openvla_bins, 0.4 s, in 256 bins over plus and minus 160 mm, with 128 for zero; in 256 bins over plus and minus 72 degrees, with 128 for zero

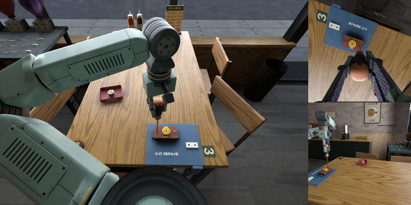R 14 20 501, 0 65 76, -95 23 -19, 30. Base. Head 0 50. Camera 597, 0 -64 -77

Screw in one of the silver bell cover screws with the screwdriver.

128 129 127 129 160 166 46 128 128 128 128 128
